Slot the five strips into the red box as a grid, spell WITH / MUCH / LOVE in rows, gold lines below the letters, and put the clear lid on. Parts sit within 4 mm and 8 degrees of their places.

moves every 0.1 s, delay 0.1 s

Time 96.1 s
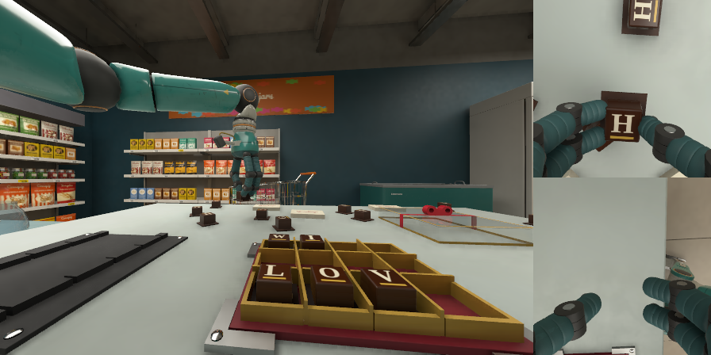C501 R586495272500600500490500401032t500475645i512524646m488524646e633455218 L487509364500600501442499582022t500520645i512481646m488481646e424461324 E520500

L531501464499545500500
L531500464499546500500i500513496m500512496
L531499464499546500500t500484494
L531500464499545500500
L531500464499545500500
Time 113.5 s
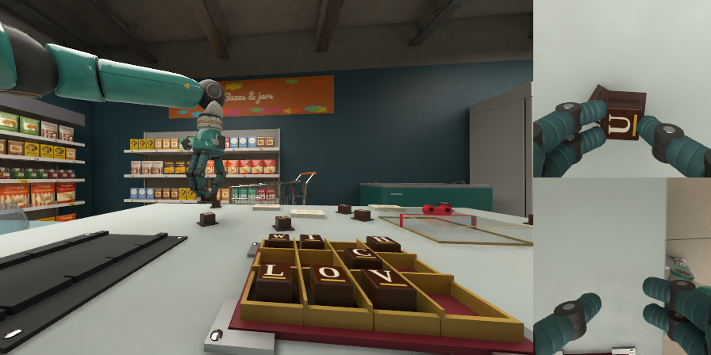C501 R586495272500600500490500401032t500475645i512524646m488524646e633454217 L466509359499600501544500590022t500520644i512481646m488481646e405457316 E520500

L524500470499543500500
L524501470500544500500
L523501470500544500500
L523500470499543500500
L524500470499543500500t500484494m500513496e512500506
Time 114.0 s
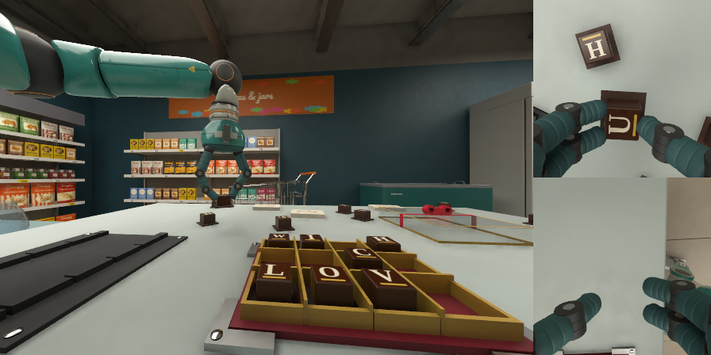C501 R586495272500600500490500401032t500475645i512524646m488524646e633454217 L479509342499600502596500527022t500520644i512481646m488481646e409458318 E520500

L524500470500544500500e514498506
L524500470500544500500e516500507
L524500469500544500500e517503508
L523500470499543500500e519503508
L523500470499543500500e522503508
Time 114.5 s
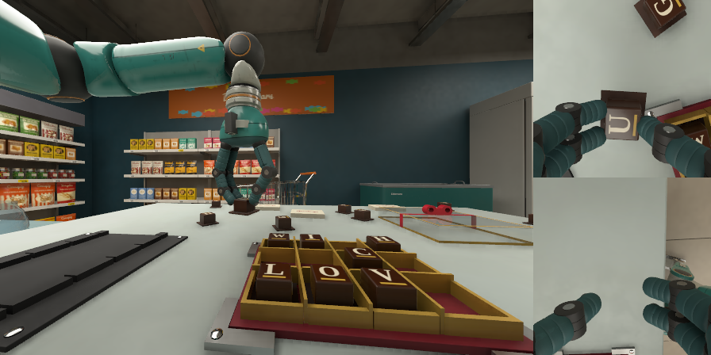C501 R586495272500600500490500401032t500475645i512524646m488524646e633454217 L492509325501600502585500447022t500520644i512481646m488481646e417458321 E520500

L524500470500544500500e525502508
L525500470500544500500e528502508
L525500469499542500500
L525501467499536500500i500513496
L525501468500528500500
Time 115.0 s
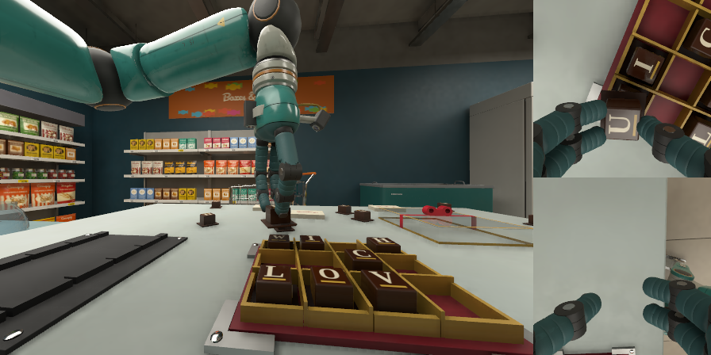C501 R586496272500600500490500401032t500475645i512524646m488524646e633454217 L505510308503600500518500402022t500520644i512481646m488481646e432460326 E520500

L519503475500516500500
L512505485500506500500
L505506493
L501505498
L500503500t500485495
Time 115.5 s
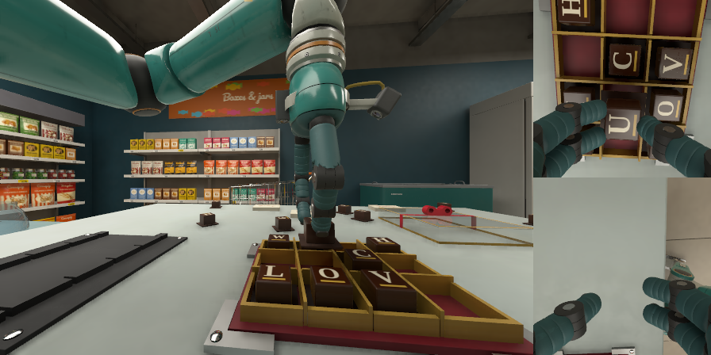C501 R586495272500600500490500401032t500475645i512524646m488524646e633454217 L514511297503600500490500400022t500520644i512481646m488481646e445462327 E520500

L500502500
hold
Li500512496m500512496
Lt500486494i500511496m500511496
Lt500486495
Lt500487495m500510496
hold
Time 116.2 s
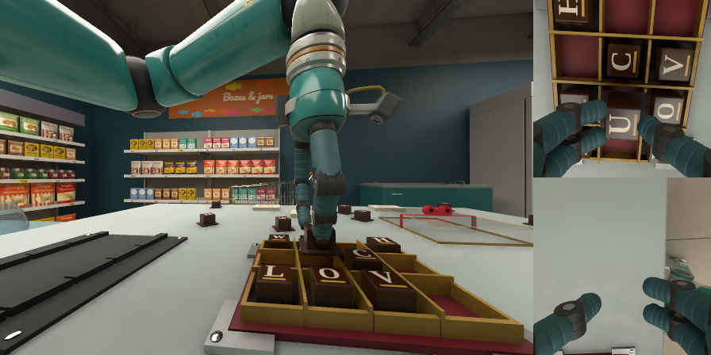C501 R586495272500600500490500401032t500475645i512524646m488524646e633454217 L514512297503600500491500400022t500520645i512481646m488481646e445462327 E520500

hold
L500502501m500511496
L500503501499499499500
L500504501t500486494
L500504500500500499500
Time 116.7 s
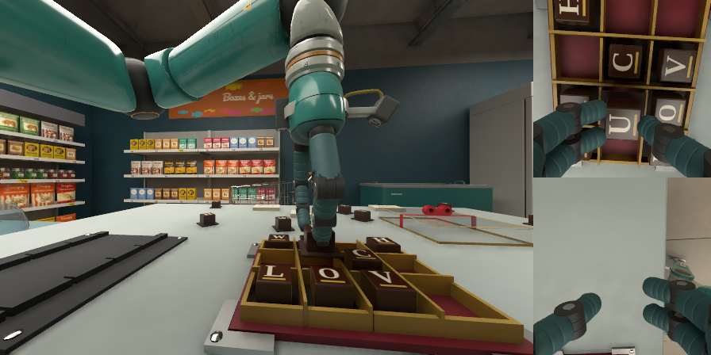C501 R586495272500600500490500401032t500475645i512524646m488524646e633454217 L514513297504600499492499400023t500520645i512481646m488481646e444463327 E520500

L500505500
L500506500t500485494i500512496m500512496
L500507500t500484494i500513496m500513496
L500508500
L500507500
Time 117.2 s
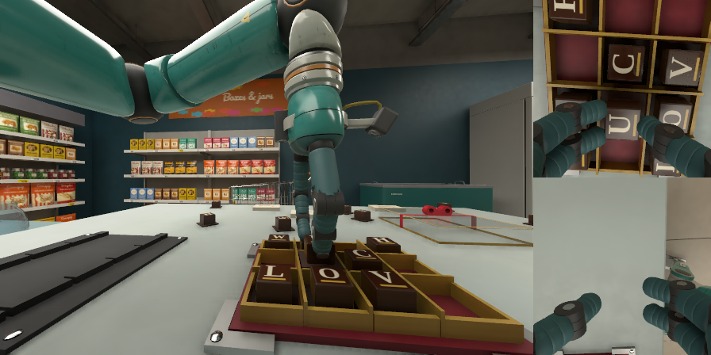C501 R586495272500600500490500401032t500475645i512524646m488524646e633454217 L514517297504600499491500400022t500520644i512481646m488481646e444465328 E520500

L500505500
L500503500
hold
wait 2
Lt500492498i500506498m500506498
L500501500t500499500i500501500m500501500
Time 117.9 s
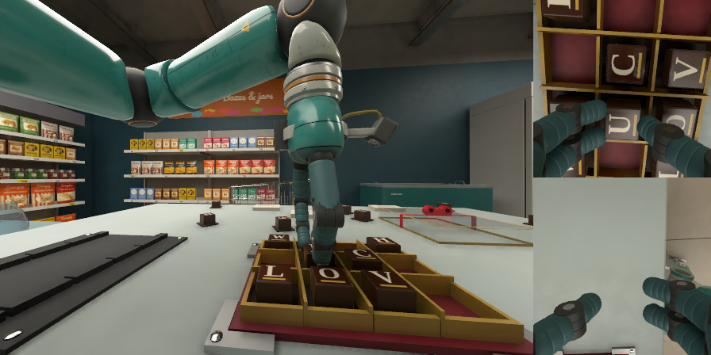C501 R586495272500600500490500401032t500475645i512524646m488524646e633454217 L514519297504600499491499400022t500520644i512481646m488481646e444466328 E520500

Lt500501500i500498500m500498500
Lt500502500i500497500m500497500
L500500500
L500499500
L500492500t500501500
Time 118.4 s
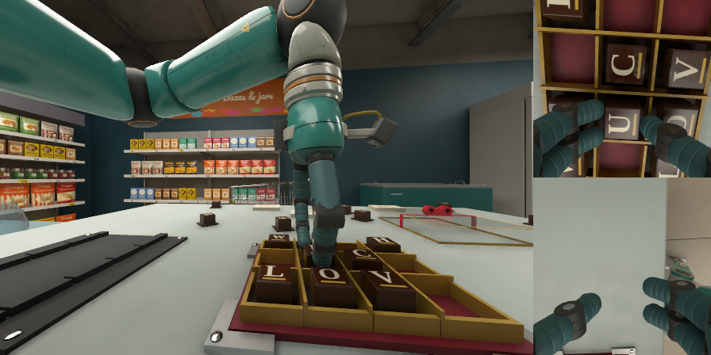C501 R586495272500600500490500401032t500475645i512524646m488524646e633454217 L514519297504600499491499400027t500523645i512478647m488478646e444466328 E520500

L498485502t500503500i500497500m500497500e496489499
L492483509500498500500t500503500e487486498
L485485518500496500500t500503500i500497500m500497500e478490497
L476490528500492500500
L470496535500487501500
